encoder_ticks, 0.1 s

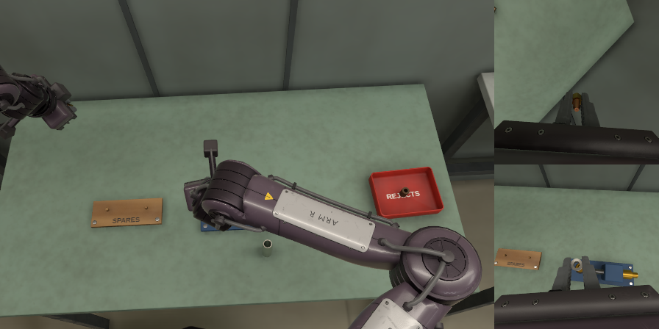R joints 88 37 -93 118 -66 -32 -39, 499 -36 234, 52 23 -82, 40 -92 1, 16. L joints 110 54 -122 92 -56 -10 87, 619 340 228, 46 10 -88, 55 75 37, 13. Torso joints 802. Base. Camera 171 -189 1052, 42 10 -90, 20 -98 -2
3050,2467,988,3390,1299,1680,1599,16,3297,2666,664,3100,1415,1929,3036,13,802,0,0,2048

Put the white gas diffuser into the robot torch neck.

3031,2479,975,3385,1330,1666,1568,13,3298,2665,664,3100,1415,1929,3036,0,803,0,0,2048
